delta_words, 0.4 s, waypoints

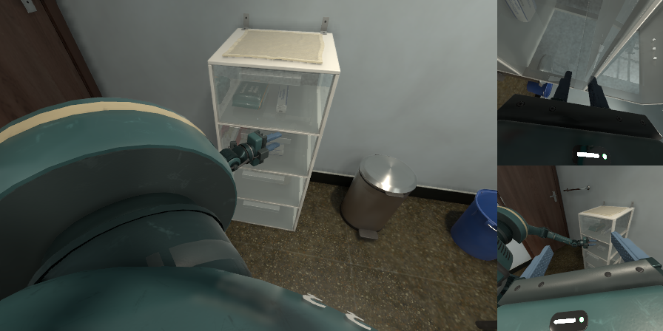R 344 120 93, -58 7 81, 80 -13 58, 110. L 101 498 641, 79 9 61, 7 -100 5, 32. Camera 680, 0 70 72, 100 0 0

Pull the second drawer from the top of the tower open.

R right 0 L left 7 down 2 near 33 tipaway 0 close 32
